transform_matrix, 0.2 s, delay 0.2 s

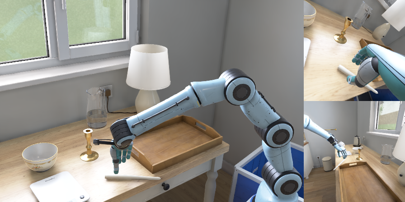R 702 -521 74, 3 -2 -100, -64 -77 0, 52, tips 18 21 148, 25 91 149, 5 91 149, -15 91 145, -33 94 130. Camera 1404 346 869, -66 -63 -41, -70 71 4
matrix: 0.769 -0.639 0.027 0.702 -0.638 -0.770 -0.024 -0.521 0.036 0.001 -0.999 0.074; gripper: 0.052; thumb: 0.018 0.021 0.148; index: 0.025 0.091 0.149; middle: 0.005 0.091 0.149; ring: -0.015 0.091 0.145; little: -0.033 0.094 0.130

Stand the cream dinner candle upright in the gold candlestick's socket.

matrix: 0.769 -0.639 0.021 0.698 -0.638 -0.769 -0.027 -0.521 0.033 0.007 -0.999 0.052; gripper: 0.042; thumb: 0.018 0.026 0.148; index: 0.025 0.086 0.149; middle: 0.005 0.086 0.149; ring: -0.015 0.086 0.145; little: -0.033 0.089 0.130
